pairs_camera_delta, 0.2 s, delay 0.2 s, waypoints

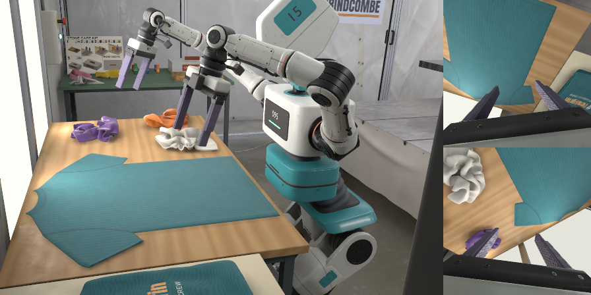R -341 -228 1580, -39 89 22, -36 8 -93, 100. L -84 -39 1148, -32 90 28, 64 43 -64, 101. Base. Camera 606, 3 -94 -34

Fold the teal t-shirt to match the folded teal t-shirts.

R: position x=-15 y=+16 z=+11 rotation rx=-6.6 ry=+15.6 rz=+3.6 grip=-8 | L: position x=+23 y=+3 z=+69 rotation rx=+2.9 ry=-3.0 rz=-1.7 grip=-8 | base forward=+0 left=+0 turn_left=+0.0
